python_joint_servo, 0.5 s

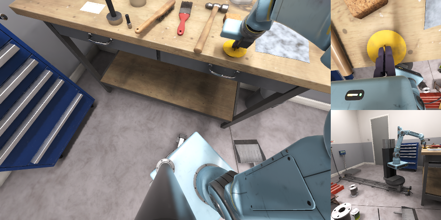R joints -75 13 -36 101 -9 54 173, 427 345 931, 34 20 -92, 52 -85 0, 2. Torso joints 289. Base. Camera -24 227 1250, 24 27 -93, 76 -65 0
arm.servo_j([-1.313, 0.228, -0.630, 1.756, -0.161, 0.938, 3.016])
arm.gripper.move(0.002)
torso.move(0.289)
base.move(0.000, 0.000, 0.000)

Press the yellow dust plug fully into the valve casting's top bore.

arm.servo_j([-1.318, 0.173, -0.624, 1.666, -0.235, 1.096, 2.936])
arm.gripper.move(0.000)
